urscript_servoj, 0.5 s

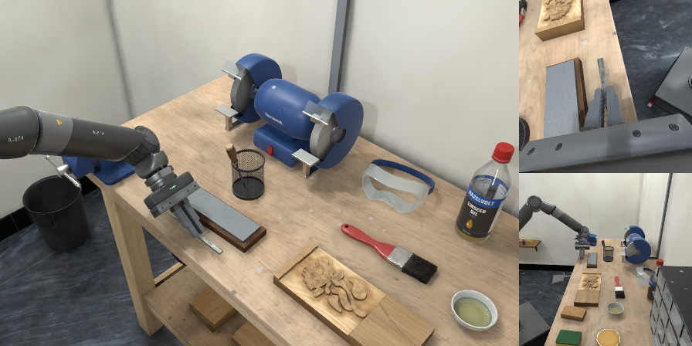R joints -3 45 -33 91 -25 69 -59, 531 -330 35, -52 -56 -65, -73 68 0, 7. Camera -214 -467 847, 76 0 -66, 0 -100 0
servoj([-0.0603, 0.7873, -0.5793, 1.5829, -0.4442, 1.2032, -1.0260])
rq_move(239)

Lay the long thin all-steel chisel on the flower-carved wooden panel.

servoj([0.0573, 0.7196, -0.6219, 1.6064, -0.5081, 1.1350, -1.1405])
rq_move(254)
